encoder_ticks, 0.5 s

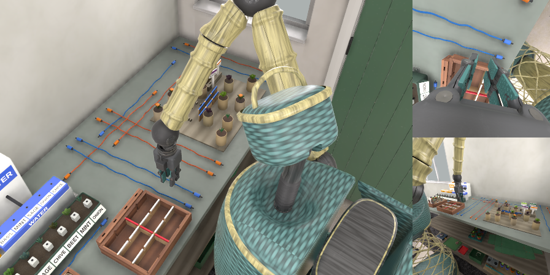R joints 147 13 31 135 -54 -33 -29, 492 -64 948, -1 1 -100, -99 -16 0, 24. Torso joints 612. Base. Camera -104 493 2060, 41 -53 -75, -78 -62 1
3718,2199,2404,3585,1433,1675,1722,24,612,0,0,2048

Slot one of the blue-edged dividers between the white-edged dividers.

3728,2333,2290,3550,1384,1615,1580,24,612,0,0,2048
